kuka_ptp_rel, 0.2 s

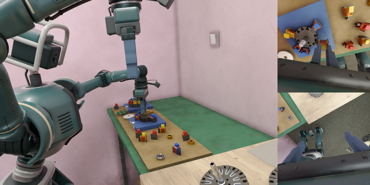R joints -15 144 42 77 -40 111 -155, 385 -298 411, 0 0 -100, 0 -100 0, 110. L joints 96 65 -85 110 -83 100 30, 416 304 114, 0 0 -100, -27 -96 0, 14. Torso joints 327. Base. Camera 389 -768 465, 1 97 -23, 99 -3 -10

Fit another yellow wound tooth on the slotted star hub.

R: PTP_REL {A1 0.05, A2 0.00, A3 0.01, A4 0.05, A5 0.02, A6 0.00, A7 0.05}
L: PTP_REL {A1 -0.46, A2 0.94, A3 -0.09, A4 0.49, A5 -0.38, A6 -0.73, A7 -0.90}
L: GRIP(0.0)
